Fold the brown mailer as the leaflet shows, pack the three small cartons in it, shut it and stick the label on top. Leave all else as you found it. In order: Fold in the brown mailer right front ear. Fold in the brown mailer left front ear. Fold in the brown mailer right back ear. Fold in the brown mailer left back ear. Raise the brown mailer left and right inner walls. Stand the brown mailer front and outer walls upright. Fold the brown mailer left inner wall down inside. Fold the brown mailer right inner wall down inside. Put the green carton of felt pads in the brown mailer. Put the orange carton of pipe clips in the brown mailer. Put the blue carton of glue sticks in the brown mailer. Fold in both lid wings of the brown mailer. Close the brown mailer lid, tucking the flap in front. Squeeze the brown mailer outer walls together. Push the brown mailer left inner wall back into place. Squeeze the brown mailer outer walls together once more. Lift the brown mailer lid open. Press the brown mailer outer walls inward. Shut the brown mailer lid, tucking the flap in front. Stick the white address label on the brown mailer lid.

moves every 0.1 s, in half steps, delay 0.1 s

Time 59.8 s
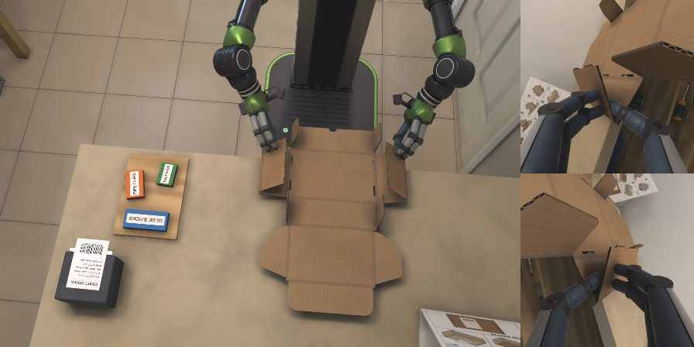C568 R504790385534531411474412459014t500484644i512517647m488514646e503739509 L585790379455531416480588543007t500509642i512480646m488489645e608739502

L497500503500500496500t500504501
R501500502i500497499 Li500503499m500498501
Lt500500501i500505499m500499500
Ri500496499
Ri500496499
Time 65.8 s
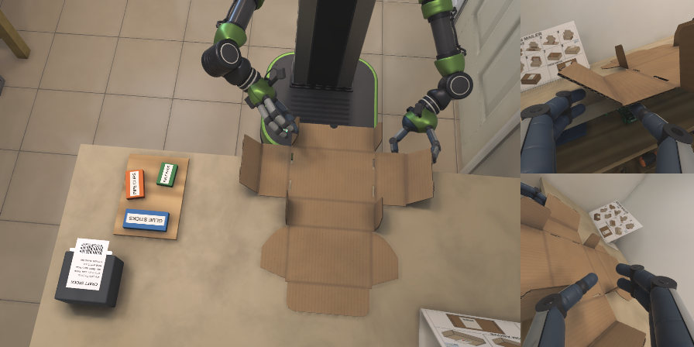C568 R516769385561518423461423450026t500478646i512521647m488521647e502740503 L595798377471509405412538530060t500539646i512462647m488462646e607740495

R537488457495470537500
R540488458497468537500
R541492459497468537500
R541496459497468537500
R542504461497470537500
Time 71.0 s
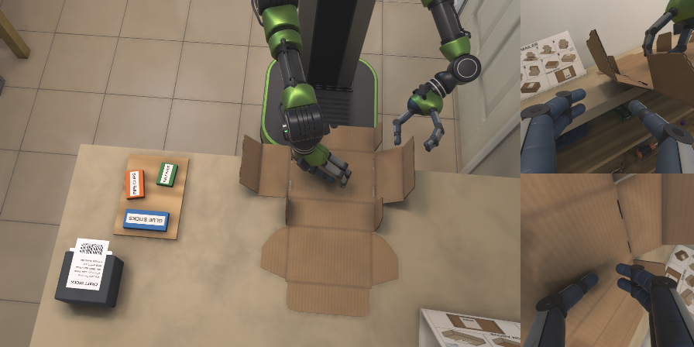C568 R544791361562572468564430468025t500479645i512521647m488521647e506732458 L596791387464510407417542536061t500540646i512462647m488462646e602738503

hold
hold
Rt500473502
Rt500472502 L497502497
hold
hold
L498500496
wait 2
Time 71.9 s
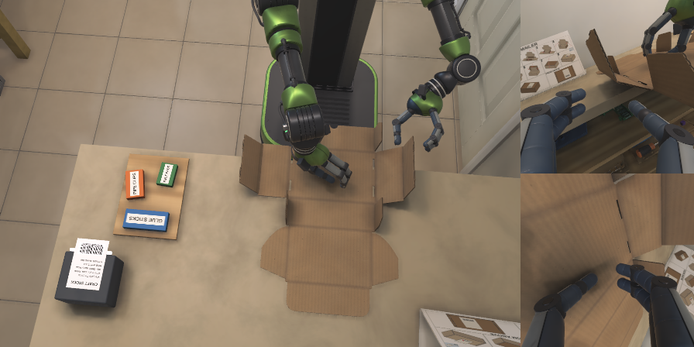C568 R545791361562572468564430468026t500478645i512521647m488521647e506732458 L595791387464510407417542537060t500539645i512462647m488462646e603738503

Rt500473503
L497500503498504496500t500492500i500508500m500508500
L493502514495510494500t500488500i500512500m500512500
L490502522493516490500t500488500i500512500m500512500
L488504527492520488500t500489500i500511500m500511500
Rt500472503 L488502527492522486500t500494499i500505499m500504499
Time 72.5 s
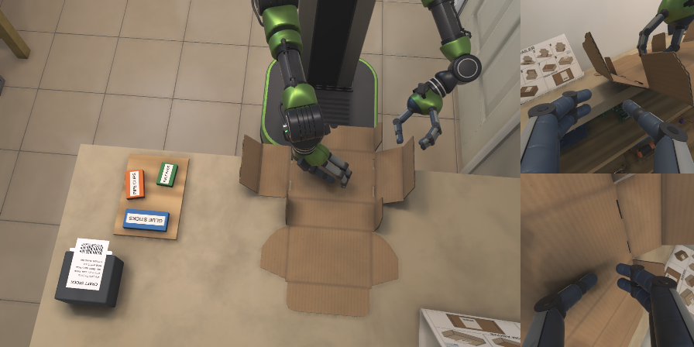C568 R545791361562572468564430468026t500478645i512521647m488521647e506732458 L595792389460509409420545539040t500529645i512472647m488471646e602738503

L488504527492522486500t500498500i500503500m500502500
L487502525490522487500t500496499i500504499m500503499
L487502525490522487500t500488496i500510497m500510498
L487502525492522486500t500499500i500501500m500501500
L487502525492522486500t500494498i500506499m500505499
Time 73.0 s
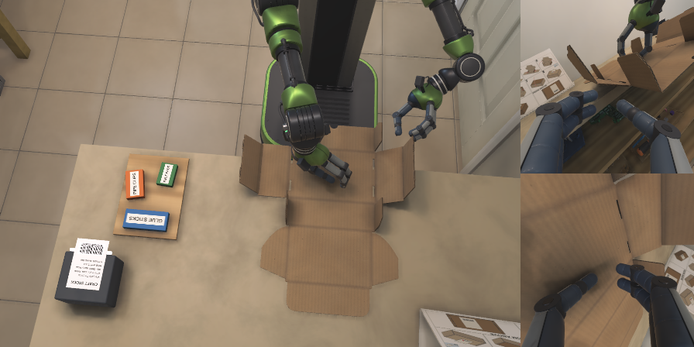C568 R545791361562572468564430468026t500478645i512521647m488521647e506732458 L592792395447507415431555547023t500519644i512480645m488479645e601738503

Rt500473503 L487504525492522486500t500506503i500496502m500497502
L488504527490522487500
L485504529489526485500
Rt500473504 L478504534487532482500
L469506538486536478500
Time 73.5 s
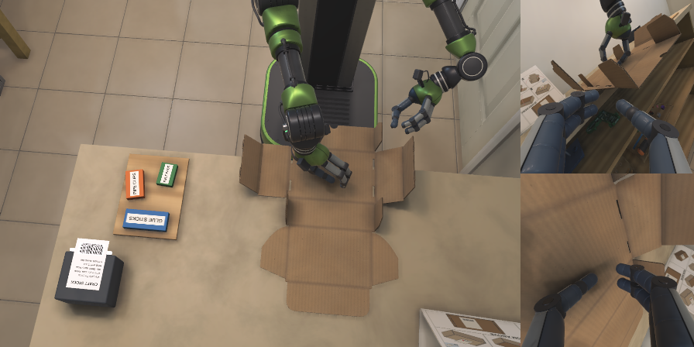C568 R545791361562572468564430468026t500478645i512521647m488521647e506732458 L589793401435507424446565553025t500522646i512480647m488479647e601738502

L461508535485538476500
L451510529484538474500
L446510520486538474500
Rt500473503 L440510514485536472500
L435510507486534469500
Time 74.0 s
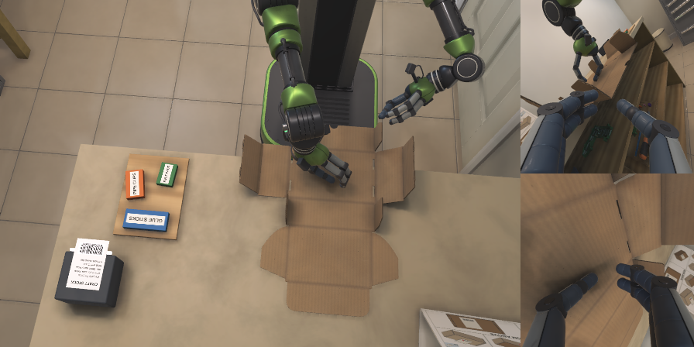C568 R544791361562572468564430468026t500478646i512521647m488521647e506732458 L581794408419513443473578556026t500522646i512479647m488479647e602738503

L433510502484530465500
L432510496485526463500
Rt500473502 L440508490486520465500
L452506487486512469500
L462504484486508474500
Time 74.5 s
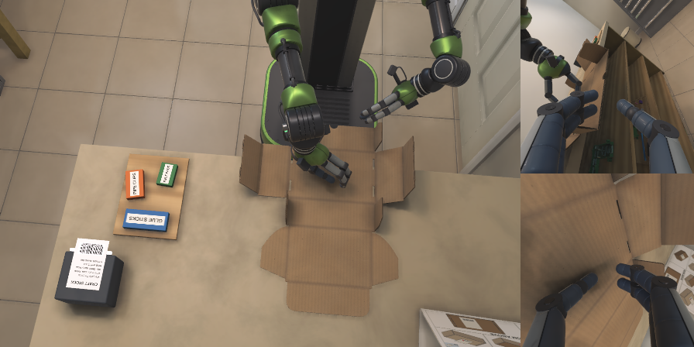C568 R544791361562572468564430468026t500478646i512521647m488521647e506732458 L566797409414530459507587549026t500522646i512479647m488479647e609738504

L468502482485504476500
L470502478484502479500
L471500476481500478500
L474502472479498479500
L474500472477496479500
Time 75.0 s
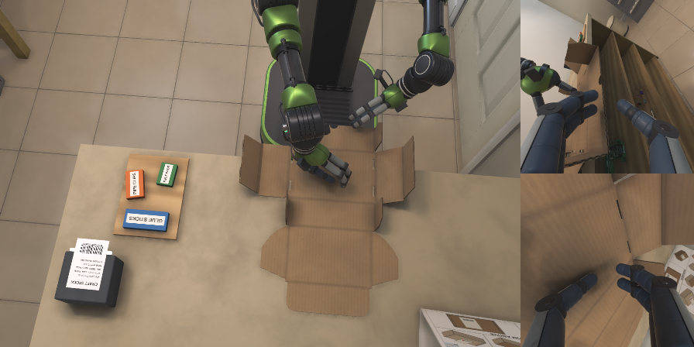C568 R544791361562572468564430468026t500478645i512521647m488521647e506732458 L561798405418538458522589539026t500522646i512479647m488479647e612738504

L474500466477500479500
L468500459481508478500
L471500460486510480500
Rt500472502
L492500486
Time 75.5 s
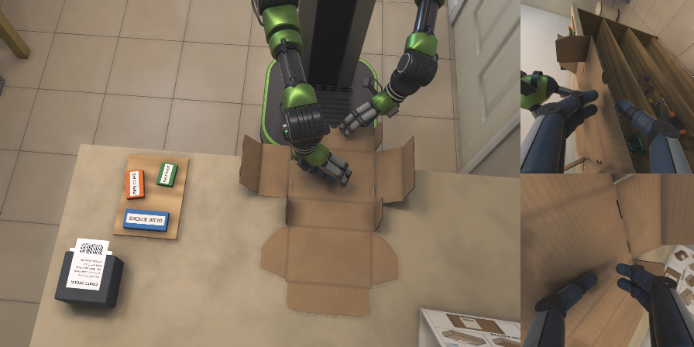C568 R544791361562572468564430468026t500478645i512521647m488521647e506732458 L554798398423545454537589524026t500522646i512479647m488479647e614739499

hold
Rt500472503
L498500501
L498498501
L500490504
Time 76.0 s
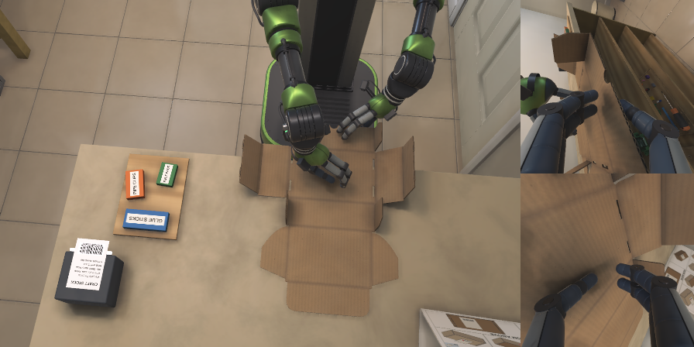C568 R545791361562572468564430468026t500478645i512521647m488521647e506732458 L554798397424545454539589524026t500522646i512479647m488479647e614739499

L499478507
L498462505
L498450501
L498442490
L498440481
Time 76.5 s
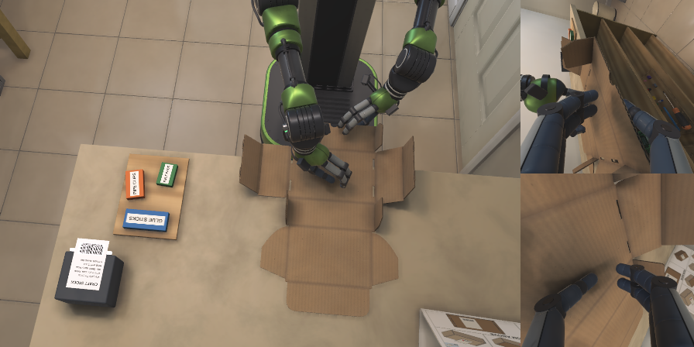C568 R545791361562572468564430468026t500478645i512521647m488521647e506732458 L554791398424546454539589524029t500526647i512479647m488479647e614739501

L497442469t500495498
L496448458t500492498
L496458452t500490497
L495468450t500490497
L495478454t500489497
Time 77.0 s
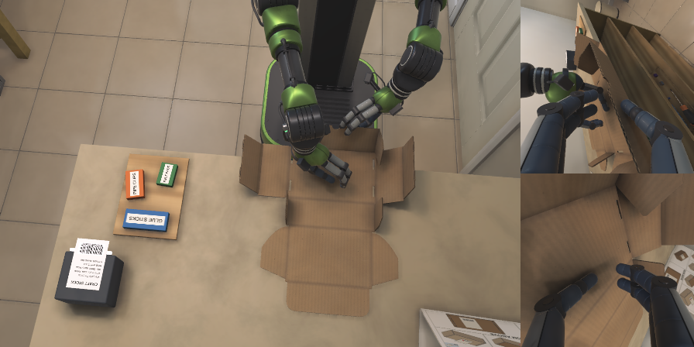C568 R544791361562572468564430468026t500478645i512521647m488521647e506732458 L553781390424546454539589524030t500526646i512479647m488479647e612740494

L495486460t500490497
L497492473t500491498
hold
Rt500473503
L499500492
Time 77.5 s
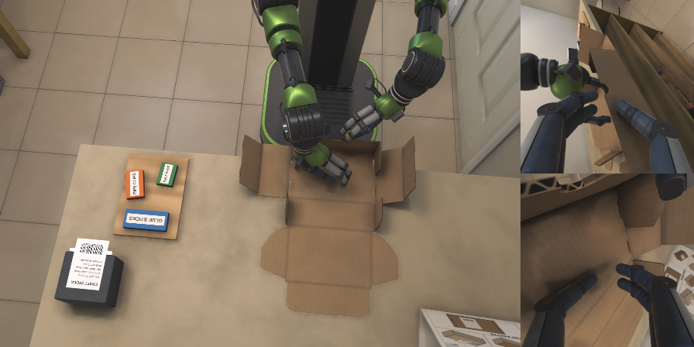C568 R544791361562572468564430468026t500478645i512521647m488521647e506732458 L553779386424546455539589524024t500520645i512479647m488479647e611740490

Lt500496499
hold
Lt500497500
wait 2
L500506509t500498500
Rt500474503 L502512528
L503520556
L506520572t500501500
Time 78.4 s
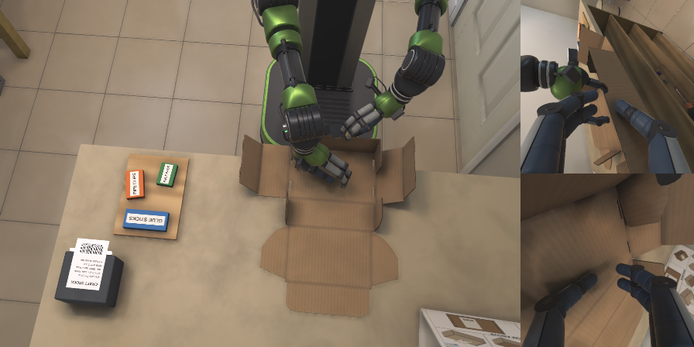C568 R544791361562572468564430468026t500478645i512521647m488521647e506732458 L553779388424546454539589524023t500519645i512479647m488479647e611740491

L513486571499502498500
L521444552t500502500
Rt500474504 L533410514501504493500
L542402477503506488500t500502500
L538420443506512480500
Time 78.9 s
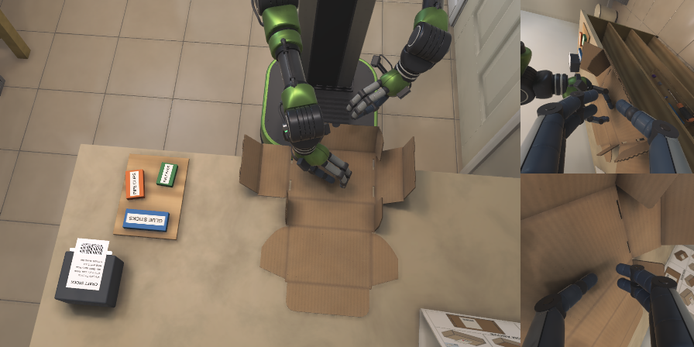C568 R544791361562572468564430468026t500478646i512521647m488521647e506732458 L558771398424547455541588523025t500521645i512479647m488479647e614739503

Rt500474503 L527446424510518469500
L517470416512522464500
L508484415513524461500
L505492419510524460500
L503496420507524462500
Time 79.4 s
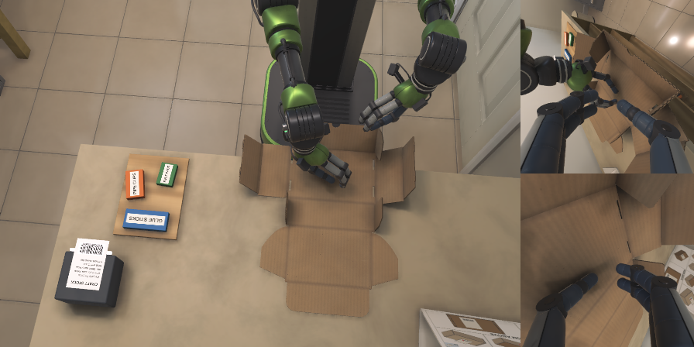C568 R544791361562572468564430468025t500478646i512521647m488521647e506732458 L563762382433568471565573521026t500522645i512479647m488479647e607740474

L504498421502524462500
L502498422499524463500
Rt500473502 L502498422500526461500
L501498425502526462500
L501498434504522465500
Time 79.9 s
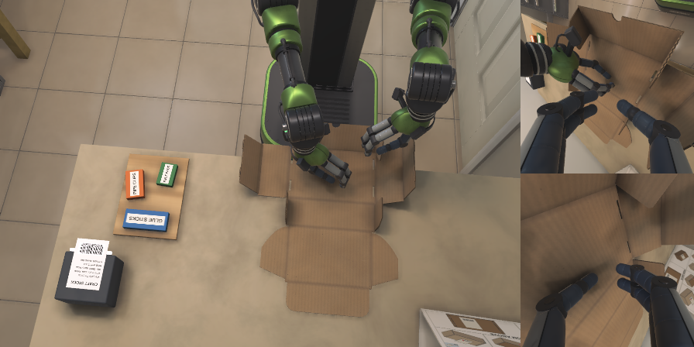C568 R544791361562572468564430468025t500478646i512521647m488521647e506732458 L564762368448583481583554509026t500522645i512479647m488479647e601736457

L499498445505516472500
L502498455505512473500
L501500460506512475500
L501506458509510476500
L500512456513506476500
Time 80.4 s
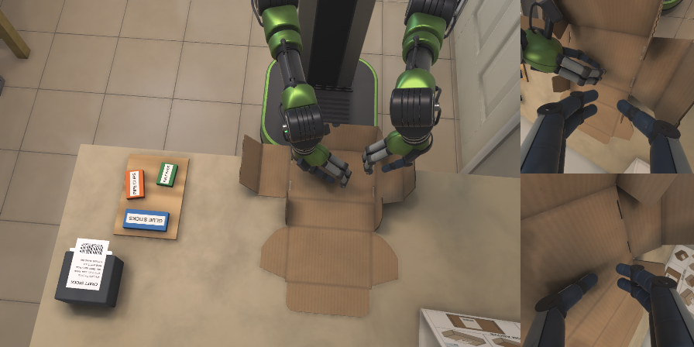C568 R544791361562572468564430468025t500478645i512521647m488521647e506732458 L564763357464593490593536500026t500522645i512479647m488479647e595729442

Rt500472502 L502516455517504475500
L503520453516504473500
L507532442515508469500
Rt500472503 L509544432512514468500
L509546432508516470500
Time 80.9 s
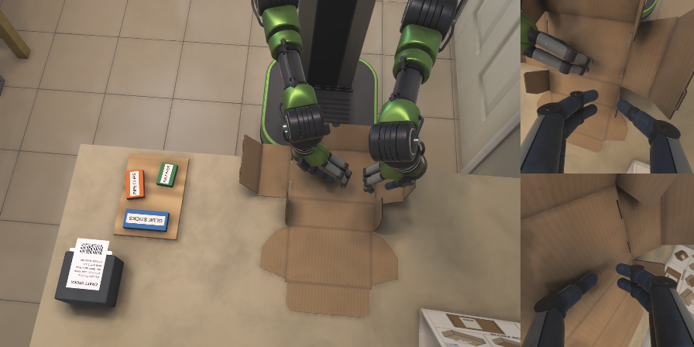C568 R544791361562572468564430468026t500478645i512521647m488521647e506732458 L566768347483598503598517499026t500522645i512479647m488479647e589718428

L507540442506514475500
L505526463503510483500
hold
hold
hold
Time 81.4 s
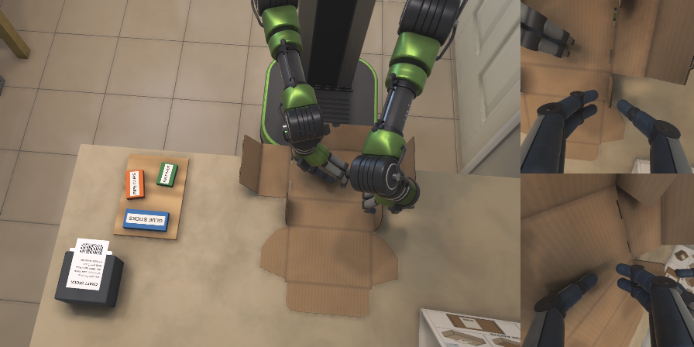C568 R544791361562572468564430468026t500478645i512521647m488521647e506732458 L567774338497600508600503491026t500522645i512479647m488479647e582701414

hold
hold
L500520500
L500540500
L500552500498500501500
L500554500496500502500
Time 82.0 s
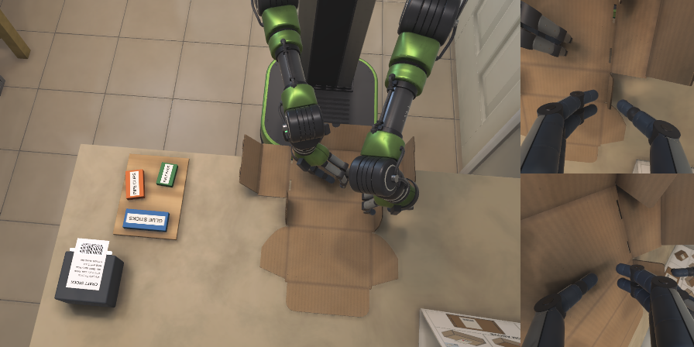C568 R544791361562572468564430468026t500478645i512521647m488521647e506732458 L567777338497600507600503491026t500522645i512479647m488479647e582700413

L500546500495500502500
L501540502495502502500
L500526500495502502500
hold
L500504500
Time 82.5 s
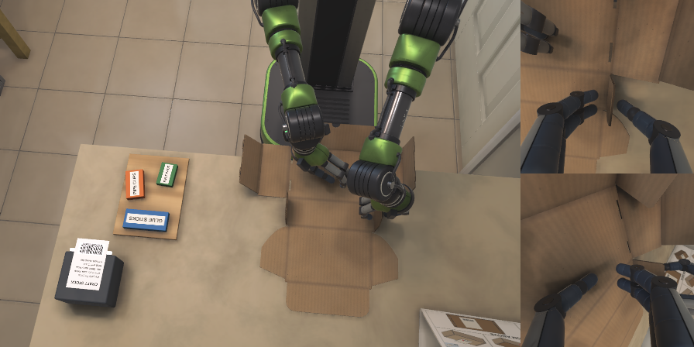C568 R544791361562572468564430468026t500478645i512521647m488521647e506732458 L567786337496600504599505490026t500522645i512479647m488479647e581698412

Rt500473504
hold
hold
Rt500473503 Lt500496500i500505500m500506500
hold
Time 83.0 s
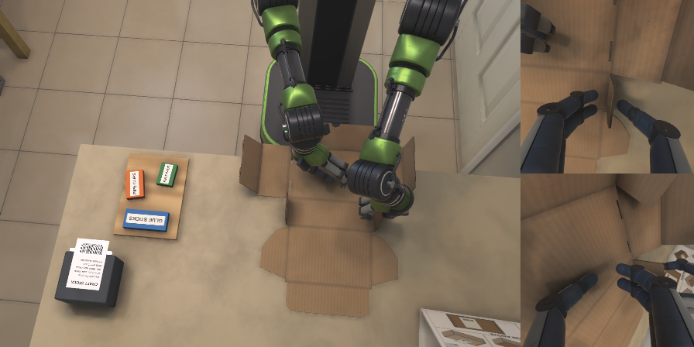C568 R544791361562572468564430468025t500478646i512521647m488521647e506732458 L567786337496600504599505490026t500522645i512479647m488479647e581699412

Lt500496501i500505500m500506500
Lt500496501i500505500m500506500
Lt500495500i500505500m500506500
Lt500494500i500505500m500506500
Lt500494500i500505500m500506500
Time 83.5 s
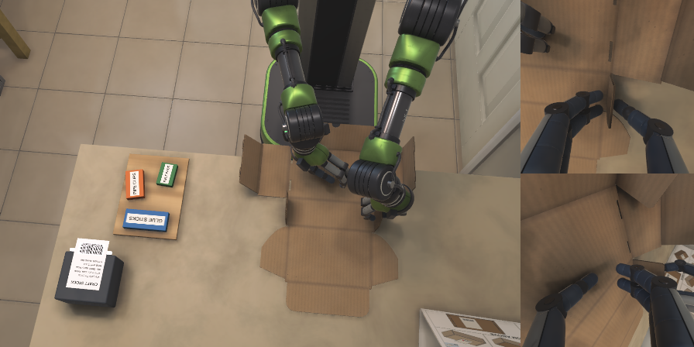C568 R544791361562572468564430468025t500478646i512521647m488521647e506732458 L567786337496600504599505490011t500515646i512487647m488488647e581699412

Lt500494500i500505500m500506500
Rt500472502 Lt500494500i500505500m500505500
Lt500499500i500506500
Lt500496498i500503499m500505498
Lt500489494i500506496m500510495
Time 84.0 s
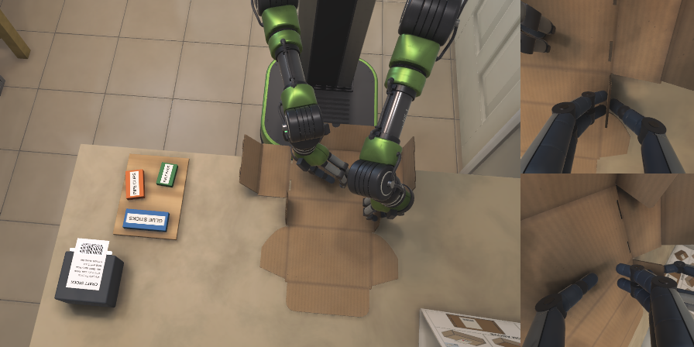C568 R544791361562572468564430468026t500478645i512521647m488521647e506732458 L567786337496600504599505490000t500510647i512493647m488493648e581699412

Lt500483491i500510494m500513493
Lt500483491i500511494m500514493
hold
hold
L502496504502498499500
Rt500471503 L500492509504498498500
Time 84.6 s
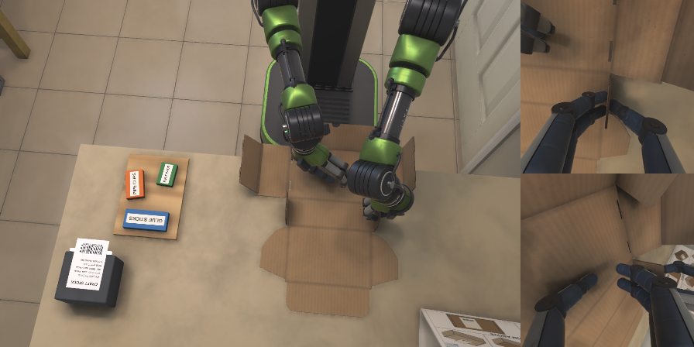C568 R544791361562572468564430468026t500478645i512521647m488521647e506732458 L567787337495600504599505490000t500508645i512494646m488494647e581699412

L500488515501498497500
L503484525493498499500
L503484536485500500500
L504484548478500501500
L504488557474500501500
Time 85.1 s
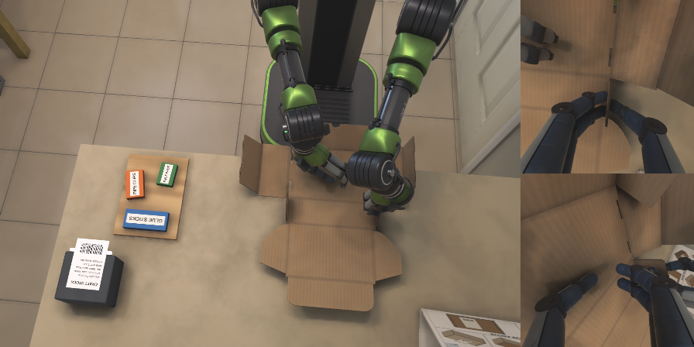C568 R544791361562572468564430468026t500478645i512521647m488521647e506732458 L568784341496600499599504491000t500508645i512494646m488494647e584709420

L506496566472500502500
L506506567470500502500
L506518567470500502500
L507526563472498502500
L505534555477498502500
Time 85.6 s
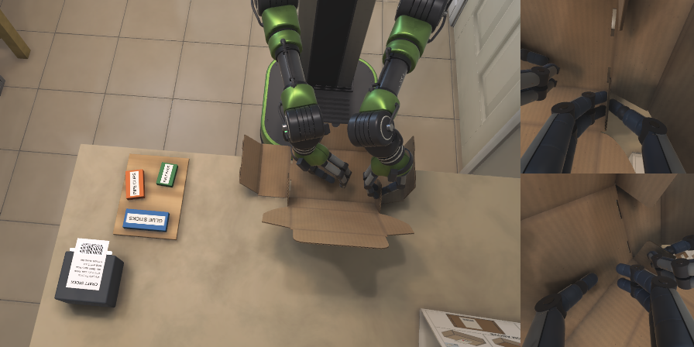C568 R544791361562572468564430468026t500478645i512521647m488521647e506732458 L569784352494597476599504490000t500508645i512493646m488494647e590728443

L505536546481500502500
L504534533489500500500t500485493m500515493
L504530523
hold
Rt500470502 L501516506
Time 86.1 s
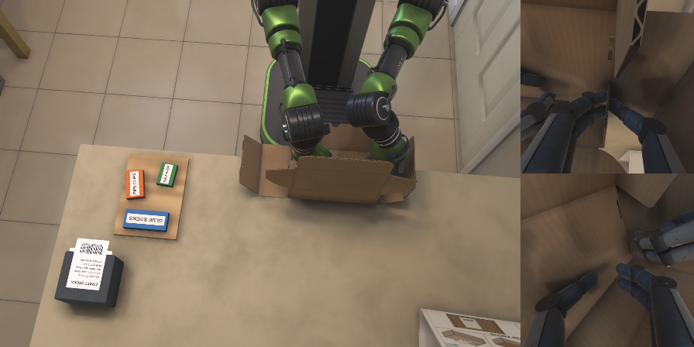C568 R544791361562572468564430468026t500478645i512521647m488521647e506732458 L569789359493594465599503490000t500508644i512493646m488494647e595735457

hold
hold
R496508506t500469502i500502500m500502500
R493494508t500459499i500511500m500510500 Lt500480490i500516492m500519490
R488476512t500451495i500519500m500518500 Lt500479489i500517492m500520489
R483462516t500446492i500525500m500524500 Lm500521489
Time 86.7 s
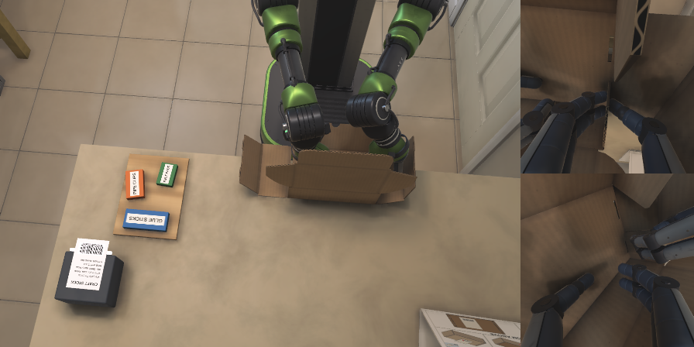C568 R544789361562571468564430468040t500469646i512526647m488526647e506732458 L569789359493594465599503490000t500507644i512493646m488494646e595735457

R478450523502504495500t500447488i500527500m500527500 L502514504i500517491
R474444529501508488500t500452485i500528499m500528499 L501518502
R474450534502512479500t500459483i500527500m500528500
R477458537499516474500t500479491m500519500
R479468536499518470500t500507507i500510499m500511499 Lt500479488m500519491
